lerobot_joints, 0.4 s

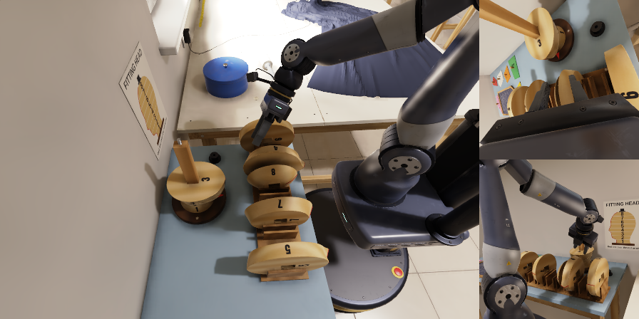R joints 30 11 109 44 55 -46, 439 -70 162, 47 39 -79, -2 -89 -45, 41. Torso joints 371. Base. Camera 489 367 627, 0 -62 -79, -100 4 -3
{"j1.pos": 29.9, "j2.pos": 10.5, "j3.pos": 108.7, "j4.pos": 44.4, "j5.pos": 55.2, "j6.pos": -46.5, "grip.pos": 37, "t1.pos": 370.6, "forward.pos": 0.0, "left.pos": 0.0, "turn_left.pos": 0.0}

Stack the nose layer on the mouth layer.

{"j1.pos": 26.0, "j2.pos": -5.7, "j3.pos": 121.6, "j4.pos": 30.5, "j5.pos": 44.9, "j6.pos": -40.8, "grip.pos": 37, "t1.pos": 370.6, "forward.pos": 0.0, "left.pos": 0.0, "turn_left.pos": 0.0}
